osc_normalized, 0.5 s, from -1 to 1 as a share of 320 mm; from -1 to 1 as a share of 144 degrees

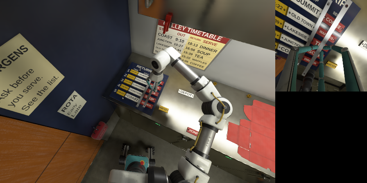R 625 -74 80, -1 -1 -100, -34 -94 1, 16, tips 0 -17 199, 10 8 198, -10 8 198. Base. Camera 216 0 819, 45 5 -89, 10 -99 0

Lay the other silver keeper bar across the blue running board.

[0.131, 0.389, -0.012, 0.000, 0.000, 0.000, 0.99, 0.000, 0.000, 0.000, -0.003, 0.005, 0.002, 0.003, 0.005, 0.002, 0.000, 0.000, 0.000]
